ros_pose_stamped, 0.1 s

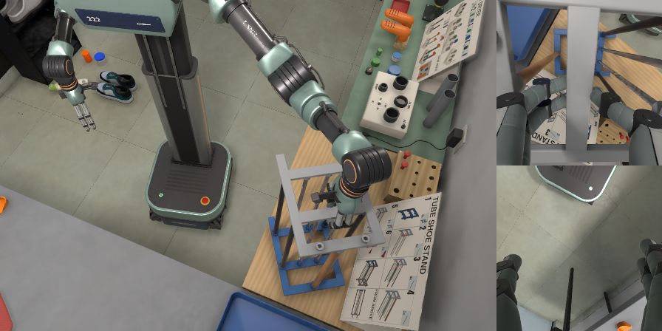R 135 -260 184, 0 0 -100, 87 49 0, 126, tips 0 -75 146, 12 74 147, -12 74 147. L 525 609 460, 1 -8 -100, -95 -30 2, 21, tips 0 19 145, 12 -19 146, -12 -19 146. Base. Camera 894 454 1334, -47 -7 -88, -14 99 0
right_pose: {position: {x: 0.1351, y: -0.2602, z: 0.1842}, orientation: {x: -0.503, y: -0.864, z: -0.002, w: 0.001}}
right_gripper: {position: 0.1261}
right_thumb: {thumb_x: 0.0000, thumb_y: -0.0749, thumb_z: 0.1456}
right_index: {index_x: 0.0115, index_y: 0.0737, index_z: 0.1467}
right_middle: {middle_x: -0.0115, middle_y: 0.0737, middle_z: 0.1467}
left_pose: {position: {x: 0.5246, y: 0.6086, z: 0.4597}, orientation: {x: 0.806, y: -0.591, z: 0.027, w: 0.030}}
left_gripper: {position: 0.0214}
left_thumb: {thumb_x: 0.0000, thumb_y: 0.0193, thumb_z: 0.1445}
left_index: {index_x: 0.0115, index_y: -0.0192, index_z: 0.1457}
left_middle: {middle_x: -0.0115, middle_y: -0.0193, middle_z: 0.1458}
base: {forward: 0.0000, left: 0.0000, turn_left: 0.000}

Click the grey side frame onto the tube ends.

right_pose: {position: {x: 0.1346, y: -0.2607, z: 0.1840}, orientation: {x: -0.503, y: -0.864, z: -0.002, w: 0.000}}
right_index: {index_x: 0.0115, index_y: 0.0736, index_z: 0.1468}
right_middle: {middle_x: -0.0115, middle_y: 0.0736, middle_z: 0.1468}
left_pose: {position: {x: 0.5360, y: 0.6069, z: 0.4627}, orientation: {x: 0.763, y: -0.645, z: 0.021, w: 0.035}}
left_gripper: {position: 0.0061}
left_thumb: {thumb_x: 0.0000, thumb_y: -0.0146, thumb_z: 0.1245}
left_index: {index_x: 0.0115, index_y: 0.0058, index_z: 0.1348}
left_middle: {middle_x: -0.0115, middle_y: 0.0076, middle_z: 0.1339}
